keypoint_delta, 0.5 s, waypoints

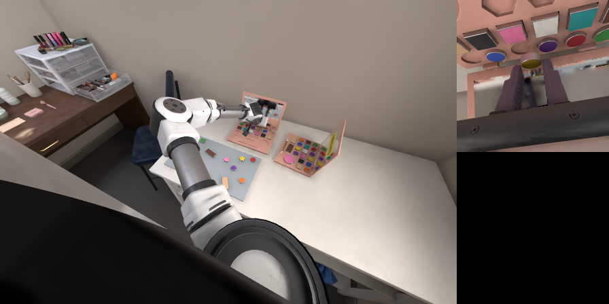R 162 567 647, 27 79 55, -91 1 42, 25. Base. Camera 622, 0 78 62, 100 0 0

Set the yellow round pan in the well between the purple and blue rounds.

R513506504499499501508499498 B500500500
